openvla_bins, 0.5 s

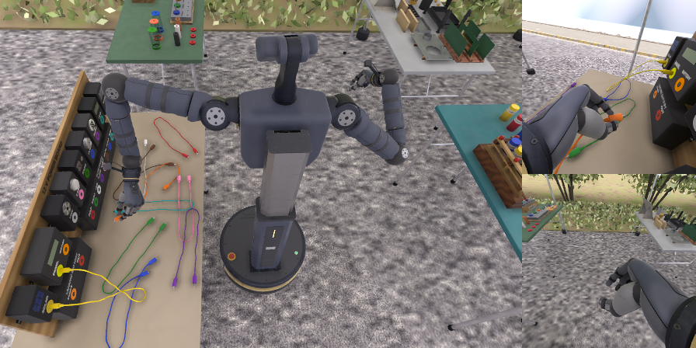R 428 -414 1457, -56 34 76, 27 -79 55, 13, tips 15 27 124, 16 67 126, 6 43 74, -10 40 66, -22 39 60. L -546 165 1209, -51 82 26, -67 -57 48, 4, tips 16 -32 124, 16 -57 125, 7 -45 63, -10 -43 56, -22 -41 51. Base. Camera 2057, 6 -56 -82

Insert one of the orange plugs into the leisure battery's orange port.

128 128 128 128 128 128 34 128 128 128 128 128 128 128 128 128 128 128 128 128 128 128 102 206 106 118 162 168 0 128 128 128 128 128 128 128 128 128 128 128 128 128 128 128 128 128 128
